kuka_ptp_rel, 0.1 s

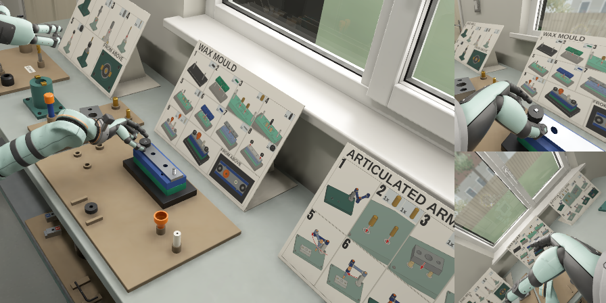R joints 126 51 -66 132 -140 80 -13, 352 100 501, 20 96 -17, 88 -26 -40, 81, tips 13 -10 103, 18 89 104, 3 90 105. L joints 17 5 1 110 -5 -75 120, 568 289 94, 79 -23 -57, -28 -96 1, 31, tips 13 -9 104, 13 -69 105, 5 -37 62. Torso joints 242. Camera 419 -736 827, 28 76 -59, 95 -29 9

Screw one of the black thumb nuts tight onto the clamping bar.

L: PTP_REL {A1 1.05, A2 -1.06, A3 -0.97, A4 -1.33, A5 -3.60, A6 -3.19, A7 5.32}
